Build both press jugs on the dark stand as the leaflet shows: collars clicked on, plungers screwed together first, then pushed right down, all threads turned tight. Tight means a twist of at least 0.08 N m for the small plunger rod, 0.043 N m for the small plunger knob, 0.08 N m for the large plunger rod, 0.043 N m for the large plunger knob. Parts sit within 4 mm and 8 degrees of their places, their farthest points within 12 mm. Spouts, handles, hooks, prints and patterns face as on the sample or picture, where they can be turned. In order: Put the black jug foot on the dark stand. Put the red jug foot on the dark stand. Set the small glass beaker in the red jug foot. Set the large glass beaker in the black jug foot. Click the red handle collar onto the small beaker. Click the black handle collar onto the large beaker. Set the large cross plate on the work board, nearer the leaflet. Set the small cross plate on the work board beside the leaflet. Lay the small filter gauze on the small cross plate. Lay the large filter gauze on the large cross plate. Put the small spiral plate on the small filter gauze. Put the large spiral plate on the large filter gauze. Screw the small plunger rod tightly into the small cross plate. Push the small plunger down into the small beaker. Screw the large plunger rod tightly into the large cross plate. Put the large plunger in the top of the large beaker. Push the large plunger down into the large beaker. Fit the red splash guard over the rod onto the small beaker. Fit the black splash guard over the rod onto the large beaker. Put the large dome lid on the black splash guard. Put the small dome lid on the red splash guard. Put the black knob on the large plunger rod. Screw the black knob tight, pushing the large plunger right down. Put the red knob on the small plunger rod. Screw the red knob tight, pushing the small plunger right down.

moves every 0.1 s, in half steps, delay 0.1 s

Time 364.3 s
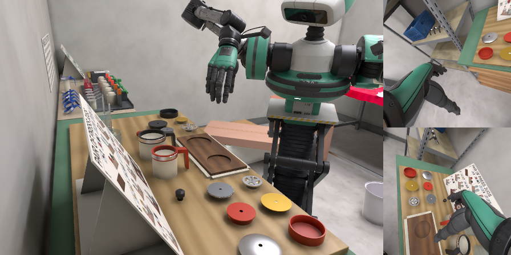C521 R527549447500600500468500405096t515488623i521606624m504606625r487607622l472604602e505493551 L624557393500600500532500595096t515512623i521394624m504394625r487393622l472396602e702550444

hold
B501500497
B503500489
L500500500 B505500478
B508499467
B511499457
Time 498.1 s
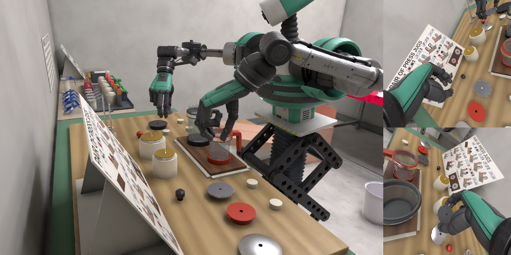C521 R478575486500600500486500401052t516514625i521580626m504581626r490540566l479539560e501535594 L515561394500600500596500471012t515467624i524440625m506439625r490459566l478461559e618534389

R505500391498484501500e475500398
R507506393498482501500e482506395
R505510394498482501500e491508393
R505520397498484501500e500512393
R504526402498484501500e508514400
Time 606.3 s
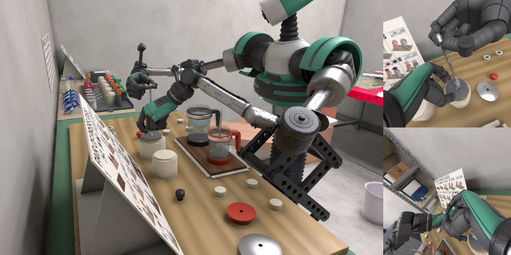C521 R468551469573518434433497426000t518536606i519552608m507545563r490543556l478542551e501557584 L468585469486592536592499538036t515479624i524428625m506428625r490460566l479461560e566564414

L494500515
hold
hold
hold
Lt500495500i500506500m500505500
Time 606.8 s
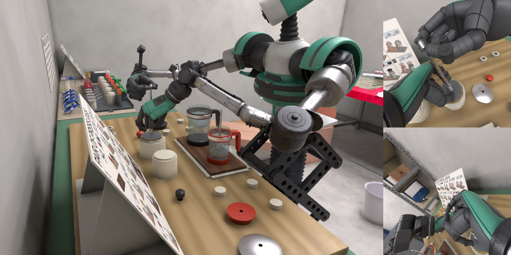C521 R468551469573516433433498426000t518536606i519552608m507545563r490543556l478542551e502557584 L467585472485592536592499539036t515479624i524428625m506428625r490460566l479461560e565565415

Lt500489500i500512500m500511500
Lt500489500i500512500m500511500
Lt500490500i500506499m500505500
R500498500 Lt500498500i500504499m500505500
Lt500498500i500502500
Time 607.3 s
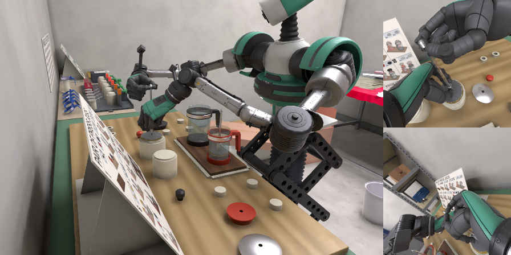C521 R468551469573516433433498426000t518536606i519552608m507545563r490543556l478542551e502557584 L467585472485592536592499539013t515467624i524440625m506439625r490460566l479461560e565565415

Lt500496498i499504499m500503499
Rt502506497 Lt502484494i498508497m499506496r500500497l501500497
Lt502479492i498510496m499508495
Lt503478492i498511496m499509496r500500497
Lt503477491i498511496m500510496r500500497l501500497
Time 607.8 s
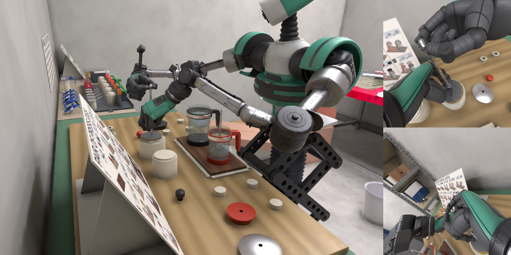C521 R468551469573516433433498426000t518536606i519552608m507545563r490543556l478542551e502557584 L467585472485592536592499539008t515465623i523441625m506442624r490460563l479461558e565565415

Lt503477490i498512495m500510495
Li498513496m500511495r500500497
Lt503478491r500500497l500500498
Lt503479492i498512496l500500498
R503500500 L503500500t503481493i498511496m499510496r500499498l500500498
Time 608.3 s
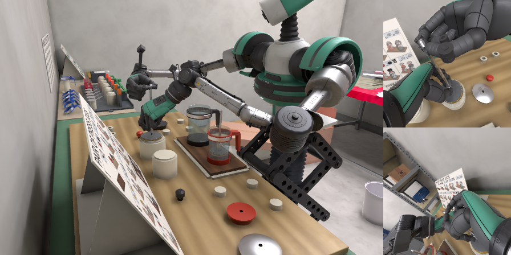C521 R468551469573516433433498426000t518536606i519552608m507545563r490543556l478542551e502557584 L467585472485592536592500539007t515464623i524442625m506441624r491460559l479461554e565565415

R504502499 L504502499t502483494i498510496m499509496l500499498
R504506499 L504506499t502484495i498509497m500507497r499499498
R503506500 L503508500t502486495i499508497m500506497r499499499
R501506502 L503508500i499507497l500499499
R501506502 L500508500t502488496m500505498r500498499
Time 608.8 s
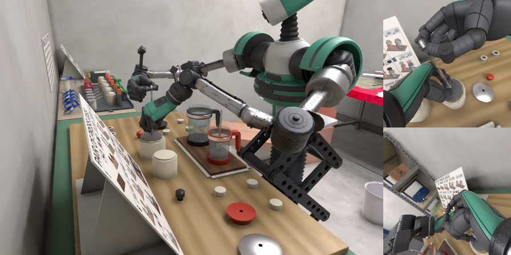C521 R469552469573516433433498426000t518536606i519551608m507545563r490543556l478542551e502558584 L468586471485592536592500539008t515465624i524442625m506442625r490459557l479460552e565565415

R500506500 L500506500
Lt502485495i498509497m500507497l500499500
Lt502482494i498510497m500508497
Lt503481493
hold
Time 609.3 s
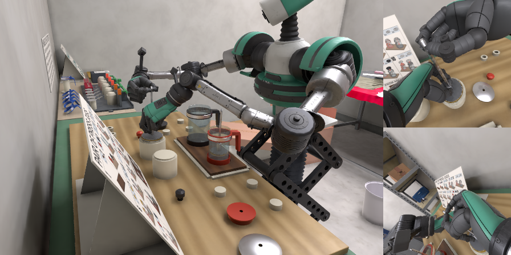C521 R469553469573516433433498426000t519536606i519551608m507545563r490543556l478542551e502559584 L468587471485592536592500539008t515465624i524442625m506442625r490457556l478458551e566566415

Rt500503499i501496497 Lt502483494
Rt499500500i500499500 Lt502484495i498509497m499507497
Rt500499500i500501500 Lt502485495
Rt500498500i499502500 Lt502486495i498508497m499506497
Rt501498500i500502500 Lt502487496i498507497m500505498
R502500499t500497501i500503500 Lt502488496
Rt500491501i499512499m500500503r500498503l500498502
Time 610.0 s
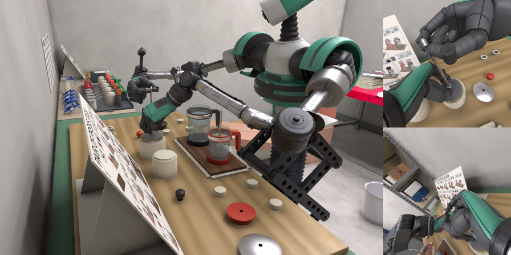C521 R469553469573516433433498426001t519534606i519554608m507545563r490543556l478542551e502559584 L468587471485592536592500539008t515465624i524442625m506442625r490457556l478458551e566566415

Rt498491500i498512499m500500506r500497504l501497503 Lt502487496i499508497
Rt499495500r500498506l500498505 Lt502486495i499509497m500506497
Rt499501499i499503500m500500506
Rt500503500m500499505r500500503l500500502 Li498509497
Rm500499505r500500502l501500502
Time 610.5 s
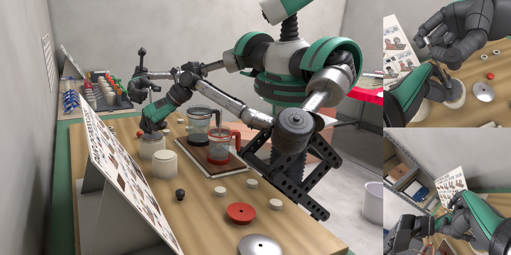C521 R469553469573516433433498426013t517527606i517566608m507544570r490540562l478539556e502559584 L468587471485592536592499539008t515465624i524442625m506442625r490457556l478458551e566566415

Rr500500502
Rr500500502l500500502
Rr500500502l500500502
hold
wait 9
R487496513
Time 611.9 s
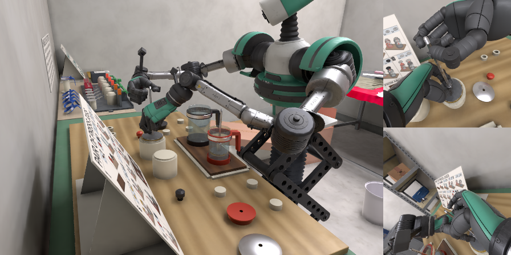C521 R469553469573516433433498426011t518528607i517566608m507543574r490540566l479539559e502559584 L468587471485592536592499539008t515465624i524442625m506442625r490457556l478458551e566566415

R473494527501500502500
R469494547510498512500
R473496564521494525500e496460529
R481498581531492537500e498444541 Le501496494
R488500591540490548500
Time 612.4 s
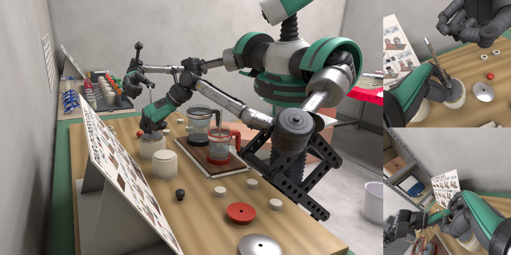C521 R462553480571532437435497424011t518528607i517566608m507543574r490540566l479539559e502554588 L468587471485592536592499539008t515465624i524442625m506442625r490457556l478458551e566566415

R490500594544488552500
R492504593544486552500
R493504592542486553500
R495504593539486556500 Li498510496
R495506593537488557500
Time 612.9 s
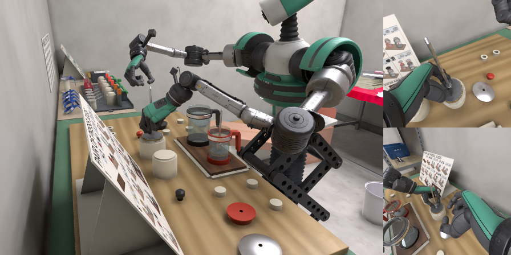C521 R459556509544584469445498416011t518528607i517566608m507543574r490540566l479539559e506540603 L468587471485592536592499538008t515465624i524442625m506442625r490457556l478458551e565565414

R495506590535488557500
R497506581532488551500e537474550
R498506569527490545500e537480544 Lt502485495
R498506551520494533500
R500504534512496521500 Li497510496
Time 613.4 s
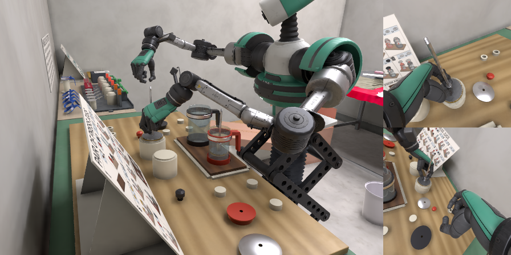C521 R457559529506600495452499412011t518528607i517566608m507543574r490540566l479539559e514535614 L468587471486592536592499539008t515465624i524442625m506442625r490457556l478458551e565565414

R501504517508496509500
R499500506503498503500
hold
Lt502484495i498511496
R502500499
L498502501492500496500t502483494
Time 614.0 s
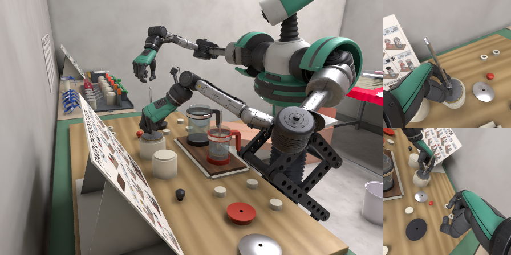C521 R456559533500600499454499411011t518528607i517566608m507543574r490540566l479539559e517535617 L468587471485592536592499538008t515465624i523442625m506442625r490457556l478458551e566565415

L497504503485504494500
L496506501486524496500t502484495
L494506499493548498500t502485495m500506498
L495508497499572498500m500505498
L493508498502588499500i499510496
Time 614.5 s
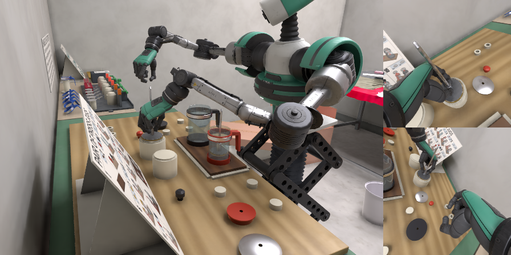C521 R457559532500600499454499411011t518528607i517566608m507543574r490540566l479539559e517535617 L468588472496595530599500515008t515465624i523442625m507442625r490457556l478458551e564562415

L494508499502594499500t502486495
L494508502500596500500i498509497
L495508504501598502500t501487496
L495506504501594502500t501485495i498510496
L495506504500582500500i498511496
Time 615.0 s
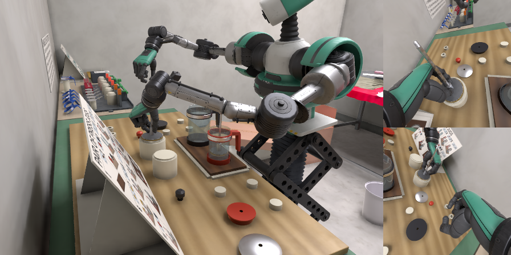C521 R456559532500600499454499411011t518528607i517566608m507543574r490540566l479539559e517535617 L467588471520595523576499435008t516465624i524442625m507442625r490457556l478458551e556558421

L497502503500560500500
L501496502500512500500t501484494
L504492499500462500500
L505492493500424500500
L506492495501406502500t502485495m499506498e570536413
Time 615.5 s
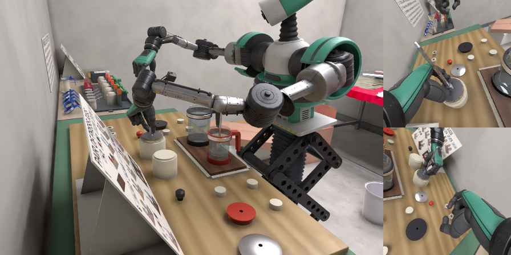C521 R456559532500600499454499411011t518528607i517566608m507543574r490540566l479539559e517535617 L467587471522595522574498432008t515464623i524442625m507442625r490457556l478458551e553556425

L507494499501402502500
L508496504501402502500
L507496505503400500500t502487496m500505498
L505496503503398500500i498510497m500504498
L507496502500396500500t502488496i498509497
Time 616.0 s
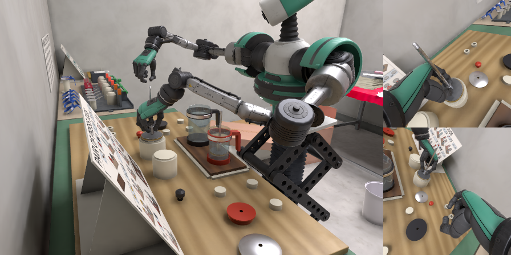C521 R456559532500600499454499411011t518528607i517566608m507543574r490540566l479539559e517535617 L468587471498595531600500507008t515465624i524442625m506442625r490457556l478458551e563559413

L507496505500396500500
L505498506500396500500t502489497i498508497m500503499
L504500507500398500500t502490497
L504504507499410498500t502491497m500502499e448496578
L504508507499432498500i499507497
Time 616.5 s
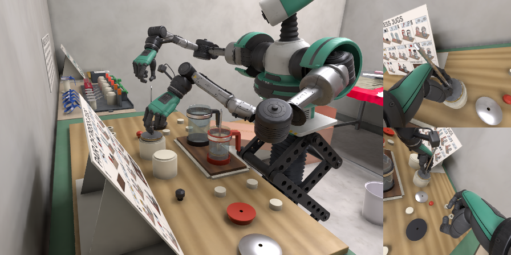C521 R456559532500600499454499411011t518528607i517566608m507543574r490540566l479539559e517535617 L468587472473595517554500584008t515465624i523442625m506442625r490457556l478458551e556562424

L501506502499480498500
L502508499500532497500t502490497
L499508493500572497500t502487496i498509497m500504499
L496506493499594498500t502484495i498511496m500505498e551496424
L495506494499602498500t501482494i498512496m500506498e551490426
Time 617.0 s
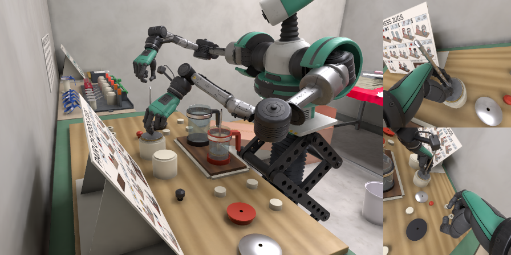C521 R457559532500600499454499411011t518528607i517566608m507543574r490540566l479539559e517535617 L468588472476595521566500575008t516465624i524442625m506443625r490457556l478458551e555562425

L495506494500604497500t501483494i498511496m500505498e542488444
L493506495500604497500t501484495
L493506498500602500500t500486495i498510496m500504498
L494506499501600502500t500487496i498509497
L496506501501600502500t500488496m500503499
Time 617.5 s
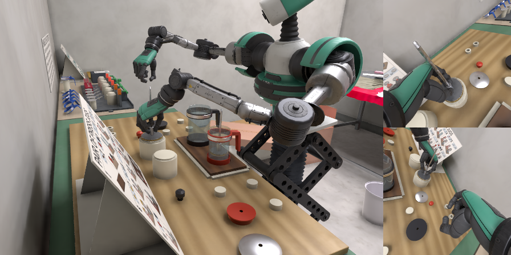C521 R457559532500600499454499411011t518528607i517566608m507543574r490540566l479539559e517535617 L467588471503595530600499493008t516465624i524442625m507442625r490457556l478458551e563559413

L497506503500600500500
L497508503500600500500
L497508503502590499500
L496508501502576499500
L498508501500552500500
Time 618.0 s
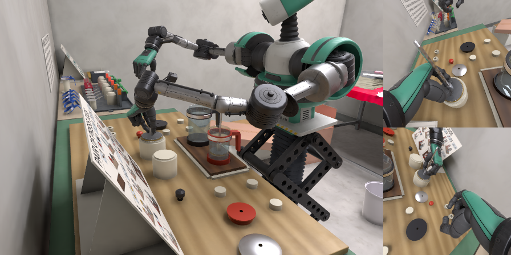C521 R456559532500600499454499411011t518528607i517566608m507543574r490540566l479539559e517535617 L467588471525595518561499420008t516465624i524442625m507442625r490457556l478458551e550553427

L500508500501524502500
hold
hold
L502506499499496498500
L502498499499474498500
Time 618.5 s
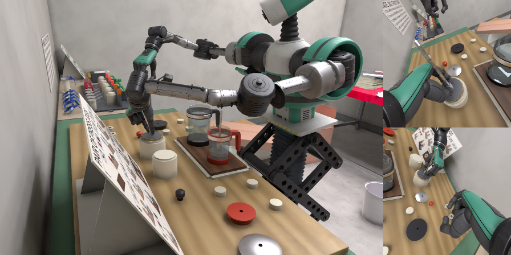C521 R457559532500600499454499411011t518528607i517566608m507543574r490540566l479539559e517535617 L467588471527595514547500412008t516465624i524442625m507442625r490457556l478458551e544548436

L503492497500448500500t500489497
L506490495501424502500e565540406
L507490496501408502500t502490497i498508497
L510494499503402500500t503490497i498507497
L508496504503402500500t503492498i499506498m499502499e547518456
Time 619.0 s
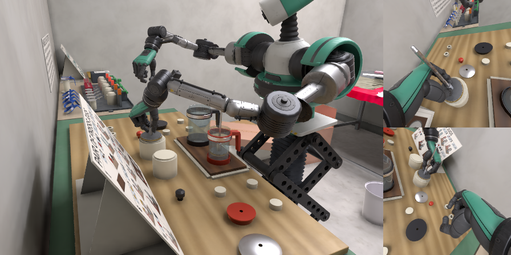C521 R456559532500600499454499411011t518528607i517566608m507543574r490540566l479539559e517535617 L467587470514595527589499455008t514465624i524443625m507442625r490457556l478458551e557556419

L505496503502402499500t503493498e526514478
L505498503502400499500i499506498m500502499
L507496502500396500500
L508498506500394500500
L506498508500392500500
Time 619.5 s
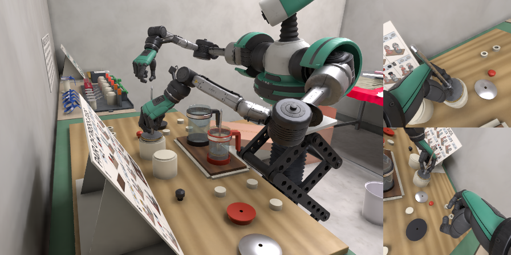C521 R456559532500600499454499411011t518528607i517566608m507543574r490540566l479539559e517535617 L468586471487595528590500544009t515466624i524442625m506442625r490457556l478458551e563559414

L506500508499392498500e440500581
L504502507499402498500e444496586
L502506509499420498500e452484574
L504508505499464498500e473472527
L502506499499518498500e504476473
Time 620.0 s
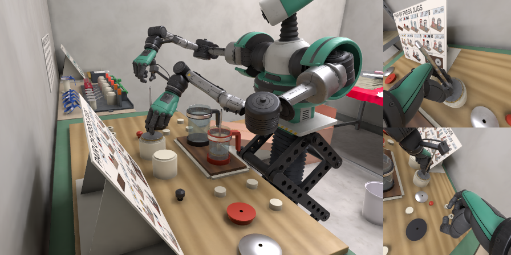C521 R456559532500600499454499411011t518528607i517566608m507543574r490540566l479539559e517535617 L468587472469595509529500596009t515466624i524442625m506442625r490457556l478458551e550559432

L501506492500562497500t501491497
L499506490500590497500t501490497i498507497
L495506491499604498500t500489496i498508497
L494504492499610498500t500488496m500502499
L493504495500608500500t500486496i498509497m500503499
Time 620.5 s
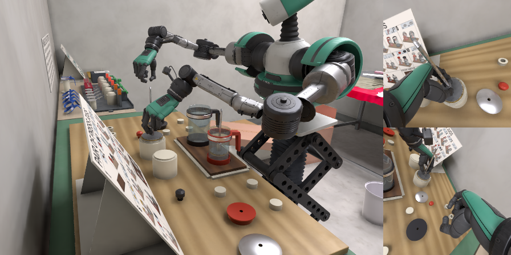C521 R457559532500600499454499411011t518528607i517566608m507543574r490540566l479539559e517535617 L468588471483595525583500556008t516466624i524442625m506443625r490457556l478458551e558557417

L492504496500602500500t500484495i498510496m500504498
L493504498501598502500t501483494i498511496m499505498
L494504499501596502500t501484494
L494504502500596500500t501485495i498510496
L494506502500598500500
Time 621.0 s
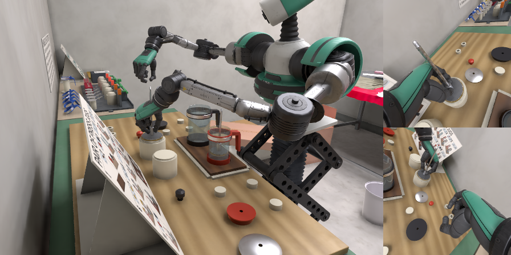C521 R456559532500600499454499411011t518528607i517566608m507543574r490540566l479539559e517535617 L467588471510595529595499470007t516465624i524442625m506442625r490457556l478458551e562555413

L494506502502600499500
L495504504503588500500
L497500505503566500500
L500494503500516500500t500486495m500504498
L503490500500464500500
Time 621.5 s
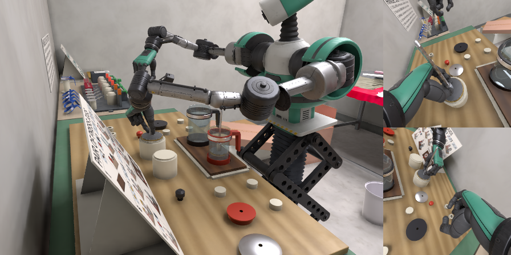C521 R456559532500600499454499411011t518528607i517566608m507543574r490540566l479539559e517535617 L466588471527595516552499415007t516465624i524442625m506442625r490457556l478458551e547549432

L507490496500426500500e565530406
L510492497501408502500
L510494499501404502500
L505494503501408502500e546488449
L504496505503410500500
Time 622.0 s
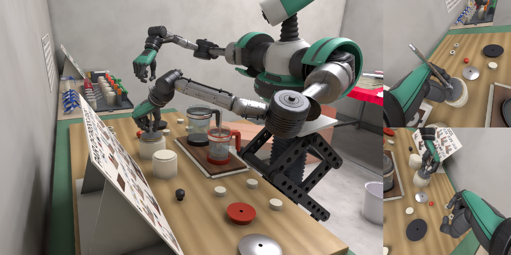C521 R456559532500600499454499411011t518528607i517566608m507543574r490540566l479539559e517535617 L467587471509595529596500471007t514464624i524442625m506442625r490457556l478458551e560554414

L505496503502408499500
L507498502502406499500t503486495
L507498502500400500500
L507500505500394500500e453502550
L505498509500392500500e440498571
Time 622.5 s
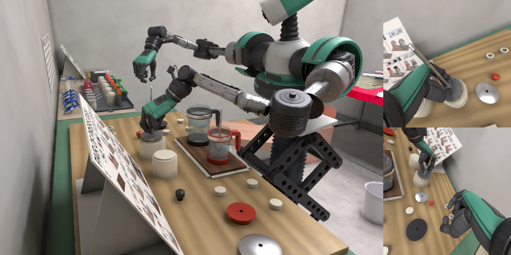C521 R456559532500600499454499411011t518528607i517566608m507543574r490540566l479539559e517534617 L468587471484595527584499554007t514464623i524442625m506442625r490457556l478458551e561552412

L504500507499396498500e436500585
L504504507499412498500e446504585
L502510506499442498500e468506561
L501508502499496498500t504485495i497511496m500506498e498502507
L502506496499546498500e527504457
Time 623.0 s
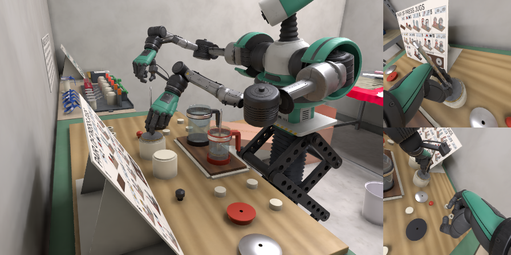C521 R456559532500600499454499411011t518528607i517566608m507543574r490540566l479539559e517535617 L468588472469595509528500596007t514464623i524442625m506442625r490457556l478458551e548553430

L501506492500582497500
L498504491500600497500
L495504491499608498500
L495504494500608500500t500485495m501504499
L495504497502602499500
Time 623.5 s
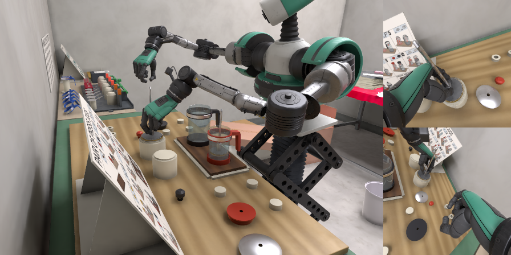C521 R456559532500600499454499411011t518528607i517566608m507543574r490540566l479539559e517535617 L468588471486595527589500546008t517465624i523442625m506443625r490457556l478458551e560553415

L493504498502596499500t500486495i499511496m500503498
L494504499500594500500t500487495i499510496m500503498
L494504502501594502500t500488496m500503499
L494504502503596500500t500488496
L494506502502600499500t501485495i497511496m500505498
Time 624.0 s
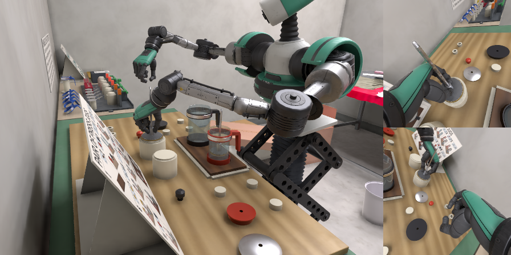C521 R456559532500600499454499411011t518528607i517566608m507543574r490540566l479539559e517535617 L467588471513595528592499462008t515465624i524442625m507442625r490457556l478458551e561553413

L495506504500594500500t501484495e430472585
L495506504501580502500
L497506503503556500500
L498506501502528499500
L500506500500510500500
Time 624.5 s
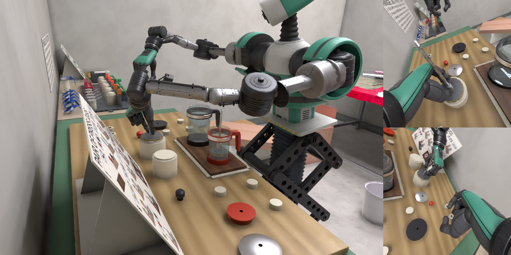C521 R456559532500600499454499411011t518528607i517566608m507543574r490540566l479539559e517535617 L466588471528595515548500412008t516465624i523442625m507442625r490457556l478458551e545547433

hold
Lt500485495i498511496m500504499
L500502500500490500500
L503496500500466500500
L506490498500442500500t501487496i499510497e555524410
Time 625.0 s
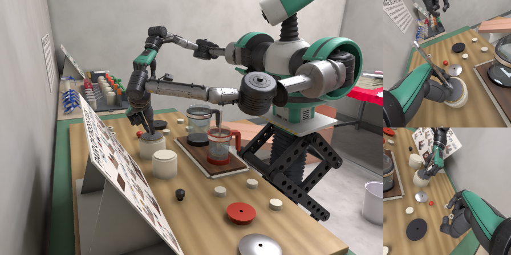C521 R456559533500600499454499411011t518528607i517566608m507543574r490540566l479539559e517535617 L466588471527595515552499414008t515465624i523442625m507442625r490457556l478458551e545546434

L509490498502420499500t502488496m499504498e567516402
L510492499503406500500t502489497i499508497
L508496501503404500500t502491497i498507497m500503498
L507494502503408500500t502492498i498506497m500502499e541496458
L505496503502408499500t502492498i498505498
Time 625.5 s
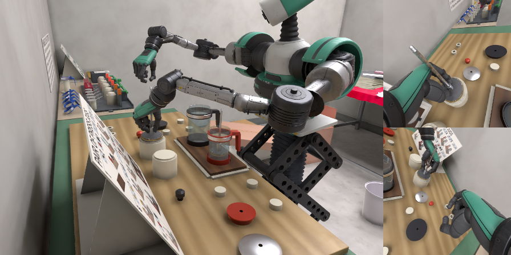C521 R456559532500600499454499411011t518528607i517566608m507543574r490540566l479539559e517535617 L467587471508595529597499475008t514465624i524443625m506442625r490457556l478458551e561550412

L505500503500408500500t502491497i499506498
L504496502500404500500t503488496i499507497m500504498
L505498503500398500500i499508497
L505498506500390500500
L505500509500388500500t502487496i498509497m500505498e435502581
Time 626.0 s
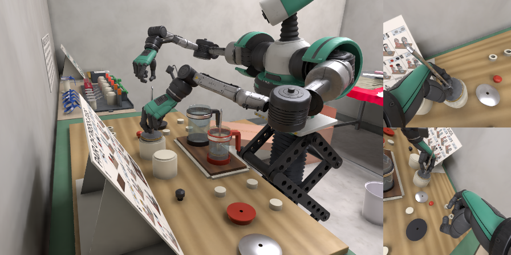C521 R456559532500600499454499411011t518528607i517566608m507543574r490540566l479539559e517534617 L468587471482595526581499559008t515465624i524442625m506442625r490457556l478458551e560550413

L505502509499392498500t502486495e435502594
L504504507499410498500e445502590
L502508506499440498500t503487496e468512568
L503508500499496498500e499514511
L502508496499548498500e526504453
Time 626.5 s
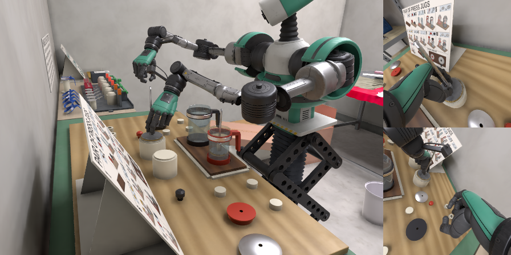C521 R456559532500600499454499411011t518528607i517566608m507543574r490540566l479539559e517535617 L468588472469595507520500598008t515465624i524442625m507442625r490457556l478458551e547552432

L501506492499586498500
L498506491500604497500
L495506491500612497500t500488496m500503499
L495504494499612498500e554492437
L495504497500606500500e536488459
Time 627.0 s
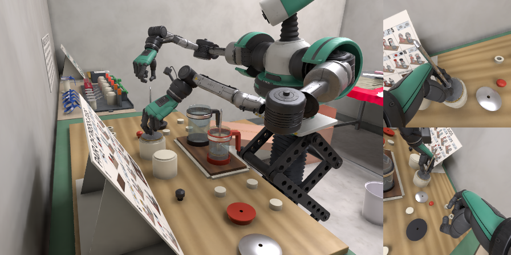C521 R457559532500600499454499411011t518528607i517566608m507543574r490540566l479539559e517535617 L468588471485595527586499551008t516465624i524442625m507442625r490457556l478458551e559552415

L493504498500600500500
L494504499501594502500
L496504501501592502500
L497506503502592499500
L495506504502596499500
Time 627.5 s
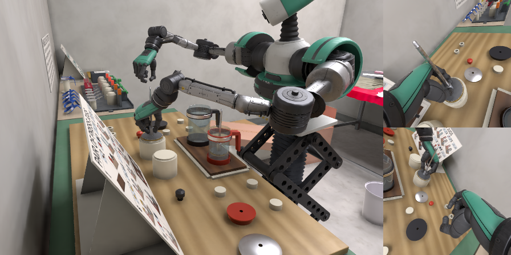C521 R456559532500600499454499411011t518528607i517566608m507543574r490540566l479539559e517535617 L467588471511595529594499466008t516465624i524442625m507442625r490457556l478458551e562551411

L495506504500598500500
L497504503501586502500
L500500503503558500500
L501494502500504500500
L504490499500454500500e541514434
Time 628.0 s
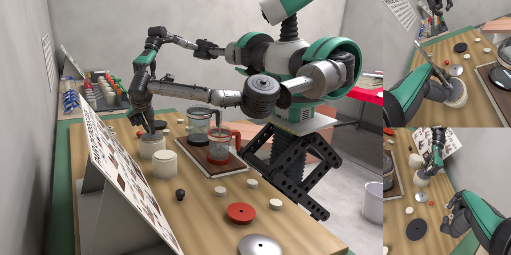C521 R456559533500600499454499411011t518528607i517566608m507543574r490540566l479539559e517535617 L467588471527595516553499415008t515465624i524442625m507442625r490457556l478458551e547547431

L508490494501420502500e563516403
L509492495501406502500
L508496501503408500500
L504494505503412500500e538476455
L503496503502414499500
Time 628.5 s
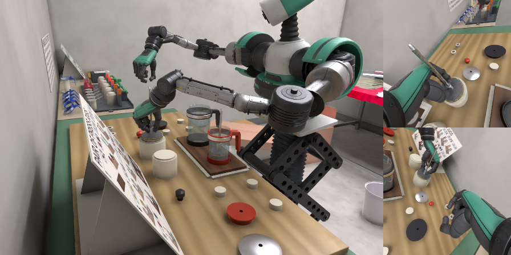C521 R456559532500600499454499411011t518528607i517566608m507543574r490540566l479539559e517535617 L467587471509595530596500473008t515465624i524442625m507441625r490457556l478458551e561550412

L506496501500412500500t503489497
L506498501500410500500
L505498503500402500500
L507498505500394500500i498508497e451498551
L506500508500390500500t502490497e437498574
